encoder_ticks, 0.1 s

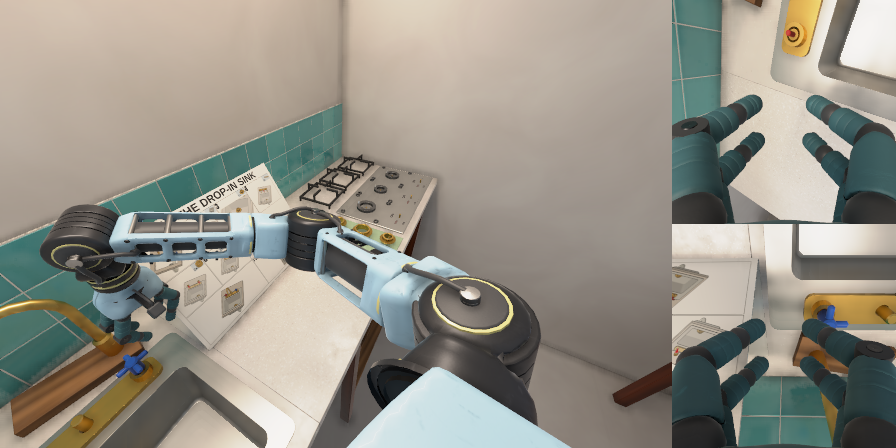R joints 74 21 -66 84 -113 101 139, 541 -75 1027, 13 0 -99, -13 99 -1, 28, tips 19 -22 131, 19 22 131, -19 22 131, -19 -22 131. L joints 96 75 -92 134 -111 79 -101, 454 252 1055, 46 2 -89, -85 -30 -44, 34, tips 18 25 131, 19 -25 131, -19 -25 131, -19 25 131. Torso joints 745. Base. Head -54 38. Camera 105 -69 1459, 46 -64 -61, -81 -59 0
2894,2291,1293,3008,760,3200,3625,28,19,-22,131,19,22,131,-19,22,131,-19,-22,131,3137,2897,1002,3570,788,2947,899,34,18,25,131,19,-25,131,-19,-25,131,-19,25,131,745,0,0,2048,1434,2475

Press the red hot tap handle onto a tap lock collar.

2877,2470,1334,3229,758,3207,3647,25,19,-21,131,19,21,131,-19,21,131,-19,-21,131,3137,2897,1002,3570,787,2947,899,34,19,25,132,19,-25,131,-19,-25,131,-19,25,131,745,0,0,2048,1435,2476
